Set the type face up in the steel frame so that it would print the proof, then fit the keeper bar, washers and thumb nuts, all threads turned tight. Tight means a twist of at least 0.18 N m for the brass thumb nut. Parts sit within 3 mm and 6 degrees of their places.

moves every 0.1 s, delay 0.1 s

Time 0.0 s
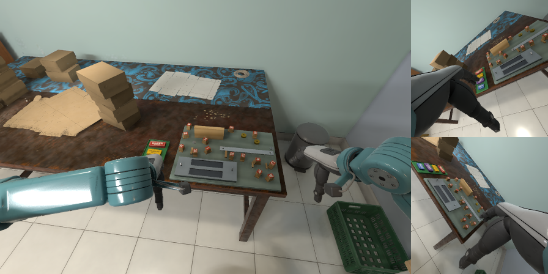C547 R564611318500600500481500598096t515488623i521606624m504606625e612591244 L466615316500600500518500402096t515512623i521394624m504394625e399573274

hold
B503500498
B513500492
B525501484
B537501477
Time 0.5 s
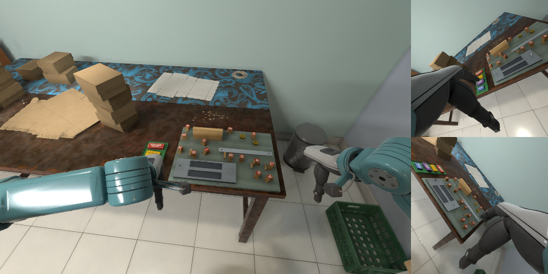C546 R564610319500600500481500598096t515488623i521606624m504606625e612591245 L466615316500600500518500402096t515512623i521394624m504394625e399573275

B547500471
B554500465
B559500462
B562500461
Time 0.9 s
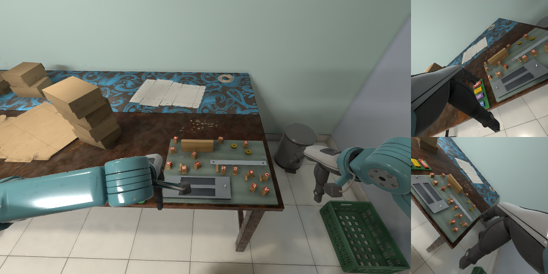C547 R564611318500600500481500598096t515488623i521606624m504606625e612591244 L466615316500600500518500402096t515512623i521394624m504394625e399573274

B562500460
B560500461
B555500465
B547500470
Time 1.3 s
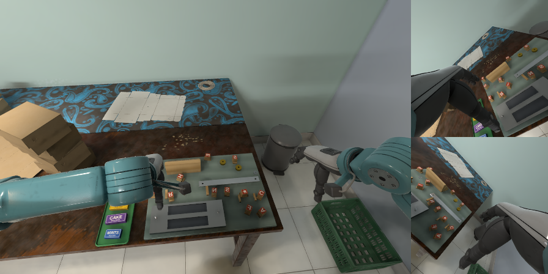C547 R564611318500600500481500598096t515488623i521606624m504606625e613591244 L467616315500600500518500402096t515512623i521394624m504394625e400573274

B538500476
B527500482
B515500490
hold
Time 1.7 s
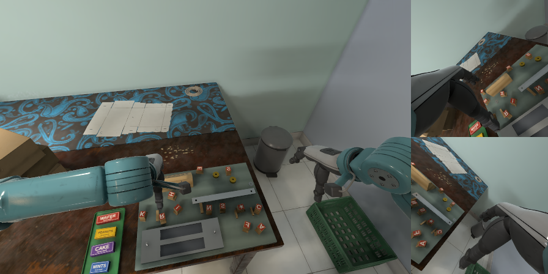C547 R564611318500600500481500598096t515488623i521606624m504606625e612591243 L467616315500600500518500402096t515512623i521394624m504394625e400573273

hold
hold
hold
hold
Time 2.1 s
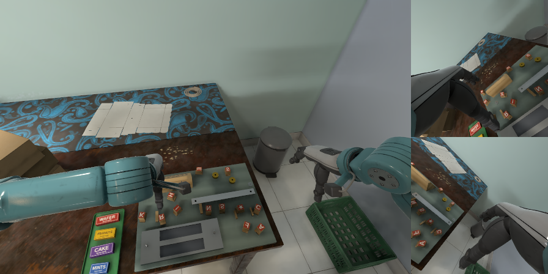C547 R564611318500600500481500598096t515488623i521606624m504606625e612591244 L467615316500600500518500402096t515512623i521394624m504394625e399573274

hold
hold
R500502500 L500502500e502509497
R500508501e501506500 L500508500e506533489
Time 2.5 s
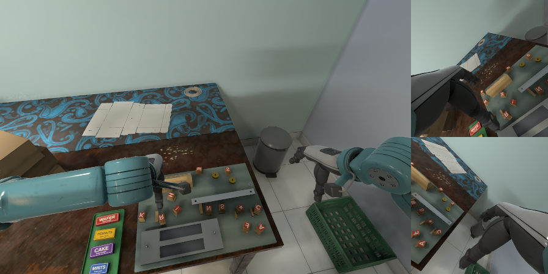C547 R564611318500600500481500598096t515488623i521606624m504606625e612591244 L466616316500600500518500402096t515512623i521394624m504394625e400574273

R500516500e502513501 L500516500e512556482
R500522500e503517501 L500522500e516564480
R500522501499500500500e504517503 L500522501e519561481
R500518502e503514503 L500516500e522553481
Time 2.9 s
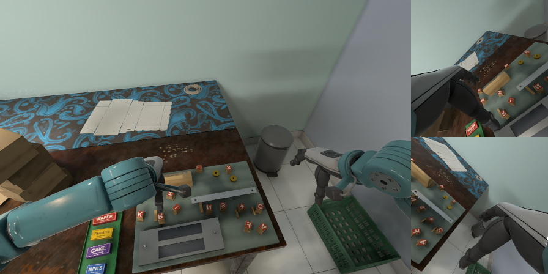C547 R564611316500600499482501598096t515488623i521606624m504606625e614589242 L467616313500600500518500402096t515512623i521394624m504394625e406589263

R500510501e501509502 L500508499e523540481
Le516521487
hold
hold
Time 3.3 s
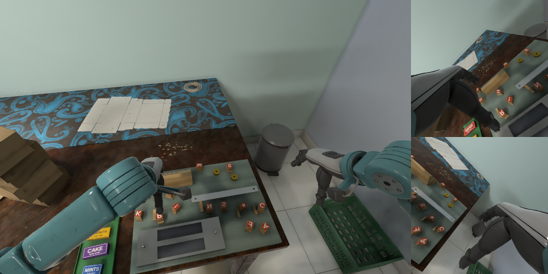C547 R564611316500600499481501598096t515488623i521606624m504606625e614589242 L467615313500600500518500402096t515512623i521394624m504394625e413599258

hold
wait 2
Li499500500m500513500
Li497500500m500539491
Li495500500m501557468
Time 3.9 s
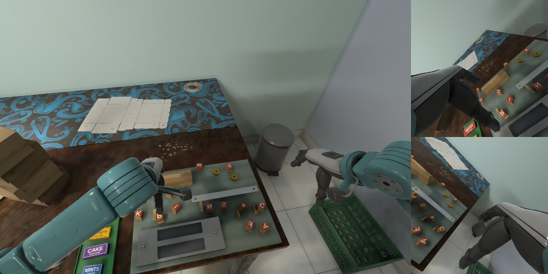C547 R564611316500600499481501598096t515488623i521606624m504606625e614589242 L467615313500600500518500402096t515512623i521394624m504401625e413599258

Li495500500m502547454
Lm502524459
Lm501506478
hold
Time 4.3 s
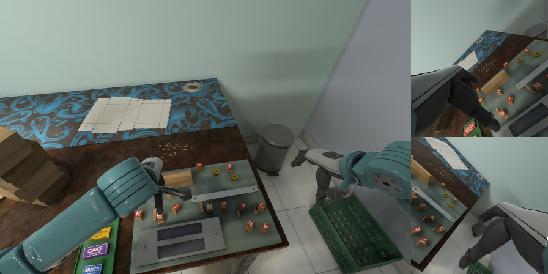C547 R564611316500600499481501598096t515488623i521606624m504606625e614589242 L467615313500600500518500402072t515512623i515395624m506456578e413599258

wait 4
Rm500499500
Ri498500500m500485500
Ri496500500m500453485
Ri495500500m501445465
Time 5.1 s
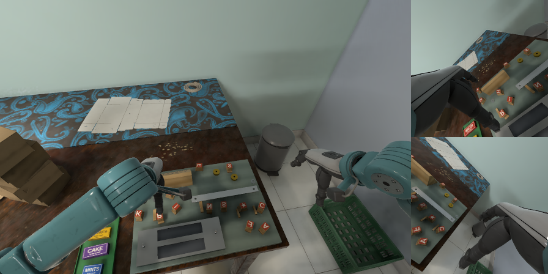C547 R564611316500600499481501598096t515488623i520606624m504597625e614589242 L467615313500600500518500402072t515512623i515395624m506456575e413599258

Rm502457453
Ri498500500m502481464
hold
Rm501499494
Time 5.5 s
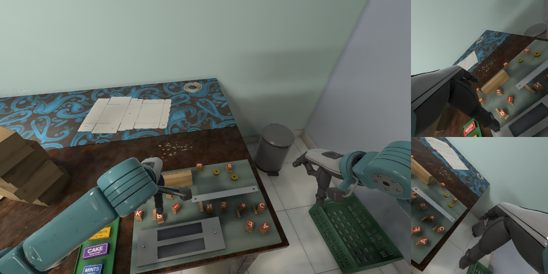C547 R564611316500600499481501598071t515488623i516604624m506544578e614589242 L467615313500600500518500402072t515512623i515395624m506456575e413599258

Rm500500498
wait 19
Rt500504501i499496501 L500500501500499500500t500496501i500510502
Rt500510501i499491501 L499501503500498500500t500490502i500515502
Rt500511501i500489501 L498502508500495500500t500488501i500516501
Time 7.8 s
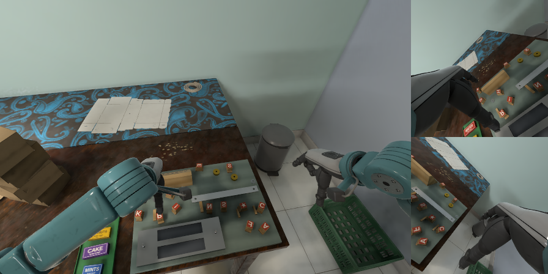C547 R564611316500600499481501598068t515490624i515603625m506544575e614589242 L467615313500600500519500402067t515510624i515400625m506456575e413599258

Rt500513500i500487500 L497504514500491500500t500487500i500512500
Rt500512500i500487500 L496505518500489500500t500490500i500511500
Rt500513500i500487500 L495506519500488500500t500489500i500512500
Rt500514500i500487500 L495506519500487500500t500488500i500512500
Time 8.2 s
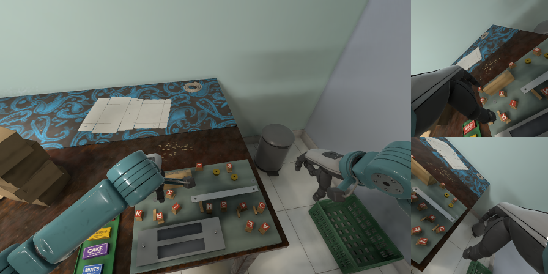C547 R564611316500600499481501598041t515507624i515584625m506544575e614589242 L465618320500600500534500406041t515494625i515419626m506456575e417598260

Rt500512500i500488500 L495506519501487500500t500489500i500506500
Rt500510500i500495500 L495505518501488500500t500490500i500505500
Rt500503500i500495500 L495505518500488500500t499500500i500502500
Rt500502500 L495505517500489500500t500493499i501513498m500500498
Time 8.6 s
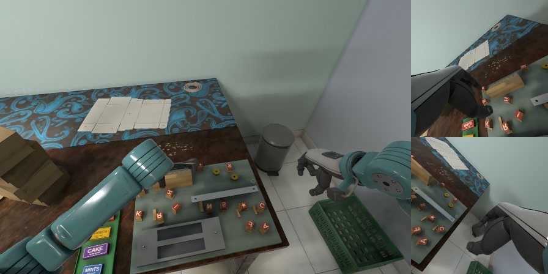C547 R564611316500600499481501598024t515520624i515574625m506544575e614589242 L463620328500600500550500414026t515482625i515427626m506457575e422598263

Rt500503500 L496505516500489500500t500499500i500502500m500500499
Rt500507499i500493499m500500499 L496505516501489501500t500495500m500500501
Rt500501500i500499500 L496505518501488501500t500492499i500504499m500500501
Rt500505499i500495499 L495506519500488500500t500498500i499498500
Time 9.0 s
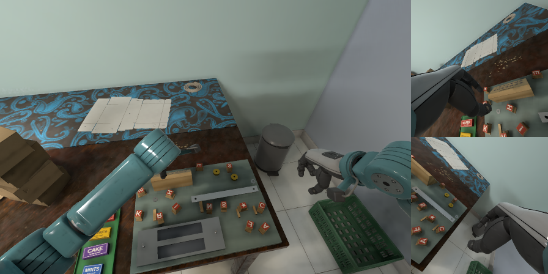C547 R564611316500600499481501598018t515524624i515569625m506543574e614589242 L461622334500600500562500422021t515479624i516430625m506457574e427596267

Rt500498500i500502500m500500501 L495506518500488500500
L496504515501490500500
Ri500503501 L497503513501492500500t500501500i500498500
L498503509500494500500
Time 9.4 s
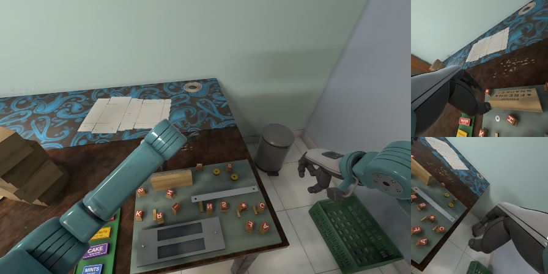C547 R564611316500600499481501598019t515523624i515570625m506543574e614589242 L459624341500600500574500433020t515478624i515429625m506457574e432594270

L499502505500497500500
hold
hold
hold
L500500500
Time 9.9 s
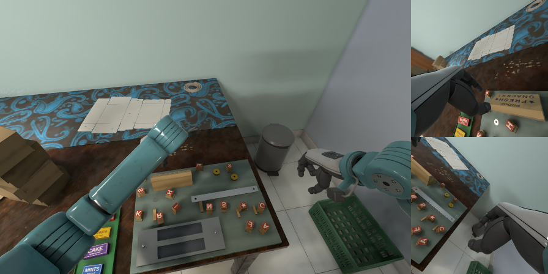C547 R564611316500600499481501598020t515522624i515572626m506543575e614589242 L459625343500600500577500436020t515478624i515429625m506457574e434593271

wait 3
R500499500500498500500 L501498500
R498500501500495500500 L504497498500501500500
R494507503500486500500 L514500494500506500500e500501499
R489517506500477500500 L526507490500512500500e502504496
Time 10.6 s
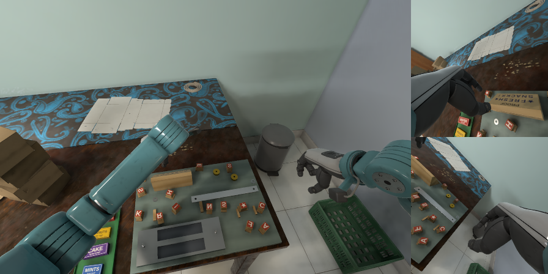C547 R563612317501600499472501596020t515522624i515572626m506543575e615588242 L462624342500600500575500433020t515478624i515429625m506457574e434593271

R486527507500469500500 L537515485500517500500
R485533508500465501500 L546521481500520500500
R484536509501465501500 L549526480500522500500
R484536509501465501500e497500522 L550527480500522499500e506504495
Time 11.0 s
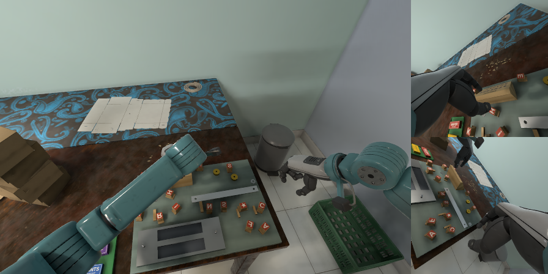C547 R556627320501600499427501568020t515522624i515572626m506543575e618585247 L482634334499600500550501413020t515478624i515429625m506457574e438597267

R484537508500465501500e490507525 L549527480500522499500e502496505
R485536508500466501500e484512527 L548527480500522500500e502489512
R487533507501471501500 L547528480499522499500e506487514
R490527506501477500500 L545527482499521499500e511487513
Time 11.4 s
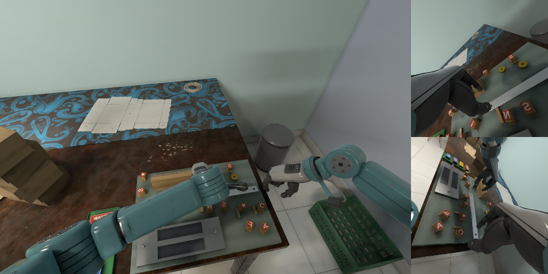C547 R550642323500600500404500529020t515522624i515572626m506543575e612589258 L503646325499600500520500402020t515478624i515429625m506457574e440594270

R493519503501485500500 L537524485499517499500e514492507
R496510502500492500500 L527519489500512499500
R499504500 L515512494500507499500
L506507498500503500500
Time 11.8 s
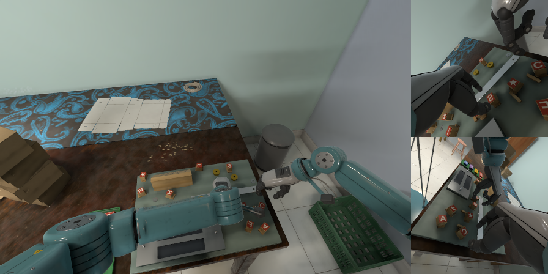C547 R549646324500600499402500518020t515522624i515572626m506543575e608591262 L512652322500600500505500400020t515478624i515429625m506457574e445593271

hold
L501501500
hold
hold
hold
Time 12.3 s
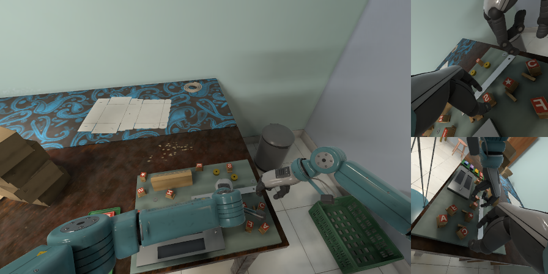C547 R549646324500600500402500519020t515522624i515572626m506543575e608591262 L513653322500600500504500400020t515478624i515429625m506457574e446593271

L500507500t500495500i500505500
L500514500t500489500i500510500
L500513500t500497500i500502500
L500508501t501494499i501506499m500500498
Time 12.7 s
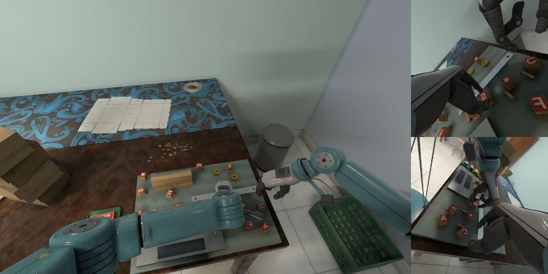C547 R549646324500600500402500519020t515522624i515572626m506543575e608591262 L513657322500600500504500400010t515471624i515435625m506457574e447594270

Lt500501500i500504500m500499500
L500501500t500501500i500504500m500500501
Lt500499500i499500500m500500501
Lt500494499i500503499m500500498
